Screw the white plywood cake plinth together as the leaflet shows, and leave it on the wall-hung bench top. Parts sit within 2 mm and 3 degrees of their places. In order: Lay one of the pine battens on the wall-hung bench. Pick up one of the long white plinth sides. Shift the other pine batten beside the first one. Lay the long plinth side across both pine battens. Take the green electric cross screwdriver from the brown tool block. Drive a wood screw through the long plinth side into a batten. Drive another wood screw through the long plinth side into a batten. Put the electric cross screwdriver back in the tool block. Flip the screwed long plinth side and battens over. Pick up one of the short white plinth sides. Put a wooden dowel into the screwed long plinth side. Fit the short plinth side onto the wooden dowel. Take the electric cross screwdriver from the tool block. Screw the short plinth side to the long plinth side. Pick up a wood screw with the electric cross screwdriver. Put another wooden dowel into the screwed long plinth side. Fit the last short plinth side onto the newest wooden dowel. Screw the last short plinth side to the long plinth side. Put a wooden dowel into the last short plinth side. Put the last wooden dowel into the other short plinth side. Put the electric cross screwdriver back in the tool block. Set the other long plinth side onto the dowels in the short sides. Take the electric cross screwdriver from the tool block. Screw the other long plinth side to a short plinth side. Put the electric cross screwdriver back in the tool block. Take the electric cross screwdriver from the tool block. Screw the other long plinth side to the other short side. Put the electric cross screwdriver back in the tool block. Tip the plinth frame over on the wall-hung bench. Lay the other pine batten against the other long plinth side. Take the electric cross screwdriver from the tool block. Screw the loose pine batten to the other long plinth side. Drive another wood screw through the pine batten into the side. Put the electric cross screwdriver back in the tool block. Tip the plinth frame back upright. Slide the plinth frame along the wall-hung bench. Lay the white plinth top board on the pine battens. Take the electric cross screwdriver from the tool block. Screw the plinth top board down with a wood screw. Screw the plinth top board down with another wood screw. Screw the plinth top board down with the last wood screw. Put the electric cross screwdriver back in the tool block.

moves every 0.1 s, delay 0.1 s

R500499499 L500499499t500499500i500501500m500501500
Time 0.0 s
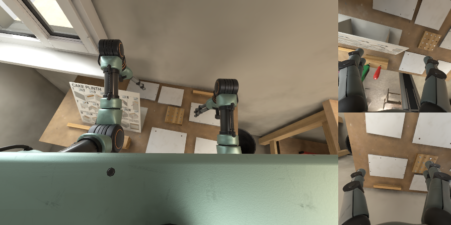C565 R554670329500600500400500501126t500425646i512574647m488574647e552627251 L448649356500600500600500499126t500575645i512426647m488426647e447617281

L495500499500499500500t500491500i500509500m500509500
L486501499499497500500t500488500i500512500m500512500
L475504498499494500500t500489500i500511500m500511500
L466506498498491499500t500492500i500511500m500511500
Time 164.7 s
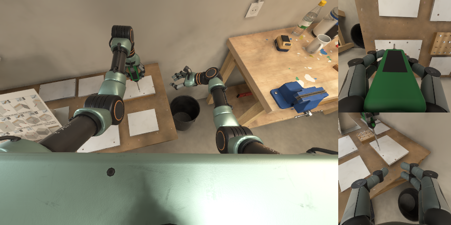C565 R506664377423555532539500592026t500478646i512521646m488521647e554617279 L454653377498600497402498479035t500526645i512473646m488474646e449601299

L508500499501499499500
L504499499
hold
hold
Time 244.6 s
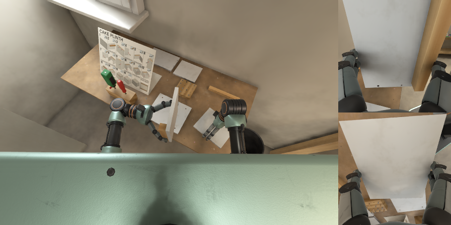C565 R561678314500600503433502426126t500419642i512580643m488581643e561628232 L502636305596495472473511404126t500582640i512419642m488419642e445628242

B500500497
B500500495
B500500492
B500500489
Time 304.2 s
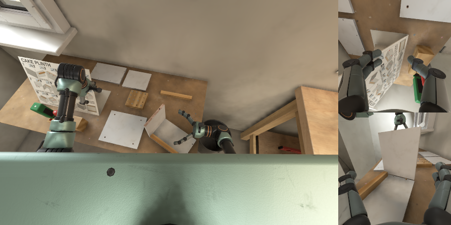C565 R511680314401500516516500599126t500410636i512589637m488589637e565628244 L392657351474595519477513404056t500537645i512464646m488464646e409618261

L450476492493512498500
L450477488492510497500
L451479485493507496500
L451480483493504496500
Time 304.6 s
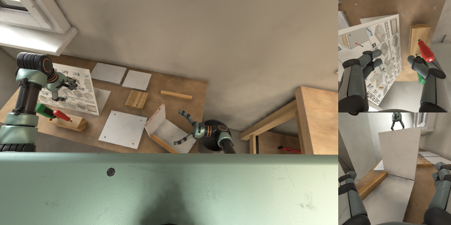C565 R511680314401500516516500599126t500410636i512589637m488589637e565628244 L371647347480597513462504408056t500538645i512464646m488464646e388605261

L454483480494501495500
L457485480495498494500
L461489479496496493500
L467494480497493493500
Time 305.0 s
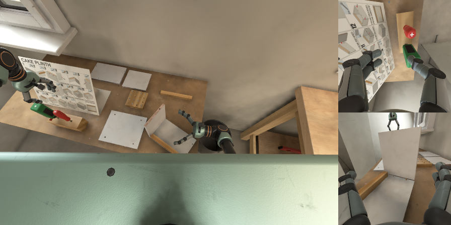C565 R511680314401500516516500599126t500410636i512589637m488589637e565628245 L351641339488599505461500408056t500538645i512464646m488464646e376591259

L474498482498492494500
L480501486499492495500
L487503489499493496500
L492503491499494497500
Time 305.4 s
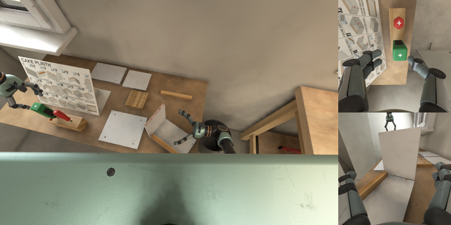C565 R511680314401500516516500599126t500410636i512589637m488589637e565628245 L340642332498600501473500404056t500538645i512464646m488464646e371584258

L496503494499496499500
L498502495500497499500
hold
L500499498
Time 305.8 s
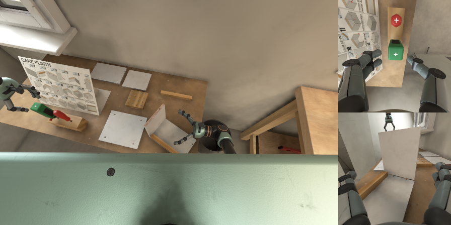C565 R511680314401500516516500599126t500410636i512589637m488589637e565628245 L338643330500600500478500403056t500538645i512464646m488464646e371583258

hold
hold
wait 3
L502498498
hold
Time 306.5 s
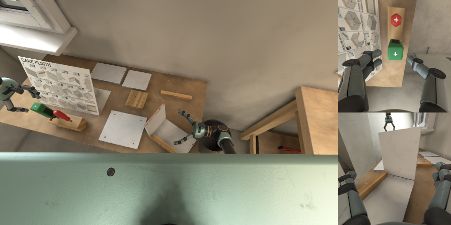C565 R511680314401500516516500599126t500410636i512589637m488589637e565628245 L338643331500600500477500403056t500538645i512464646m488464646e371583257

L501498499
L501498499
hold
L501499498
L501504498
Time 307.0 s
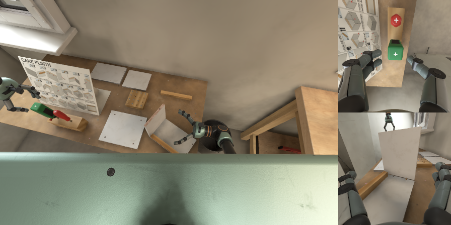C565 R511680314401500516516500599126t500410636i512589637m488589637e565628245 L339643331500600500477500403056t500538645i512464646m488464646e371583257

L501510499
L500518499501500499500
L500523499
L501529498501500499500
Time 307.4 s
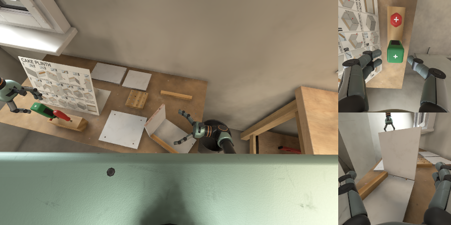C565 R511680314401500516516500599126t500410636i512589637m488589637e565628245 L338647331501600501477501403056t500538645i512464646m488464646e372585258

L501531499
L501531499
L501527499
L501523499
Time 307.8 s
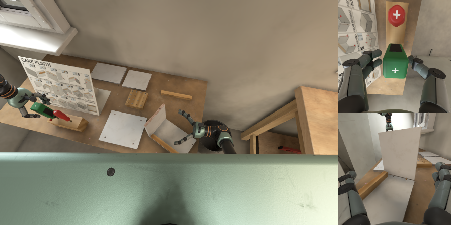C565 R511680314401500516516500599126t500410636i512589637m488589637e565628245 L338661330502600501477502403056t500538645i512464646m488464646e376591261

L501518499
L501512499
L501508499
L501503499
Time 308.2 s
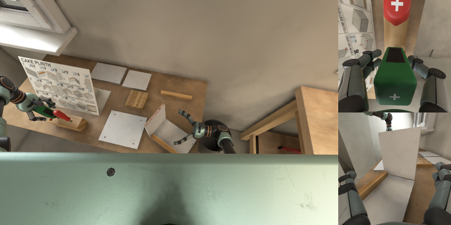C565 R511680314401500516516500599126t500410636i512589637m488589637e565628244 L338670330502600501477502403056t500538645i512464646m488464646e380594264

hold
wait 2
Lt500499500i500501500m500501500
Lt500495500i500503500m500503500
Lt500497500
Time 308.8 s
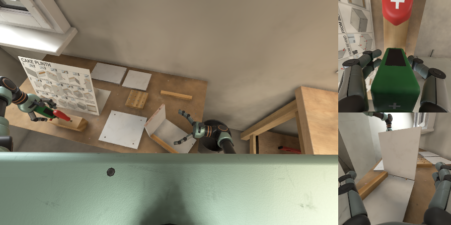C565 R511680314401500516516500599126t500410636i512589637m488589637e565628245 L338671330502600501477502403056t500537645i512464646m488464646e380595264

Li500502500m500502500
Lt500495499i500505499m500505499
Lt500498500i500501500m500501500
Lt500495500i500503500m500503500
Lt500501501i500500501m500500501
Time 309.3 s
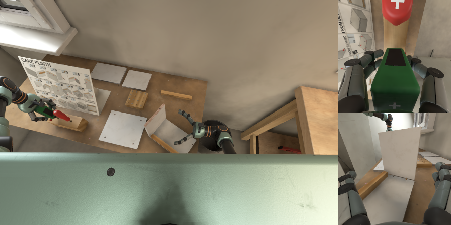C565 R511680314401500516516500599126t500410636i512589637m488589637e565628245 L338671330502600501477502403046t500532645i512468646m488468646e380594264

hold
Li500499500
hold
L501499499
L501500499
L501501499
L501501499
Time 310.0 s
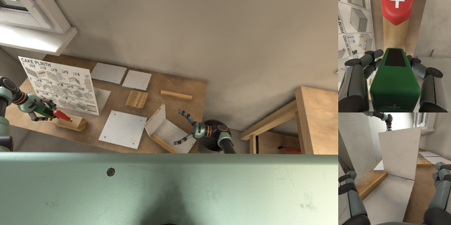C565 R511680314401500516516500599126t500410636i512589637m488589637e565628245 L338671330502600501477502403047t500533646i512468646m488468647e380595265

L501501499
L501501499
L502501499
L502501499
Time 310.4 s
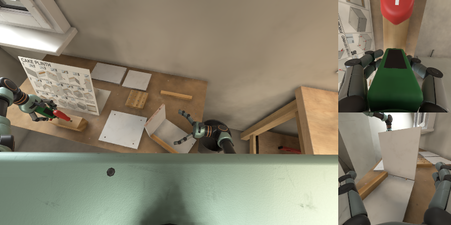C565 R511680314401500516516500599126t500410636i512589637m488589637e565628245 L338672330502600501477502403047t500533646i512468646m488468647e381595265

L501501499
hold
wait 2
L501500499
L501501499
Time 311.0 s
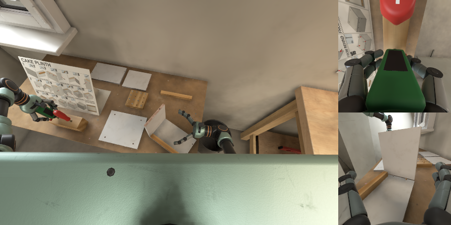C565 R511680314401500516516500599126t500410636i512589637m488589637e565628245 L338673330502600501477502403047t500533646i512468646m488468647e381595266

hold
L501501499
hold
hold
